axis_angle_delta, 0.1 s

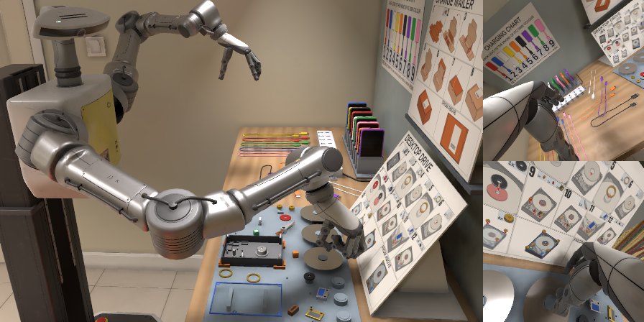R 737 -210 48, -12 6 -99, 89 -43 -13, 18, tips 16 27 122, 18 75 123, 7 47 81, -11 43 72. L 452 418 335, 0 0 -100, -100 0 0, 104, tips 9 10 133, 25 -112 135, 6 -113 135, -11 -113 131. Base. Camera 605 -1133 662, -9 92 -38, 100 9 -2

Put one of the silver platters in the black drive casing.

right position: 0.1 -0.2 0.0; gripper: 1.8; thumb: 0.0 0.0 0.0; middle: 0.0 0.0 0.0; ring: 0.0 -0.1 -0.1
left position: 0.0 0.0 0.0
base: 0.0 0.0 0.0
